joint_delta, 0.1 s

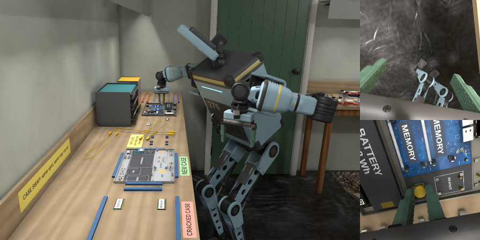R joints 117 123 -104 58 100 -77 -125, 8 -835 22, 0 0 -100, 85 -52 0, 20. L joints 137 90 -92 135 -80 100 -106, 334 389 153, 0 0 -100, 47 -88 0, 110. Torso joints 363. Base. Camera 1168 1287 591, -51 -81 -28, -85 53 1

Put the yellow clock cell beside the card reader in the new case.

R487505519507500490503497 L500500500500500500499500
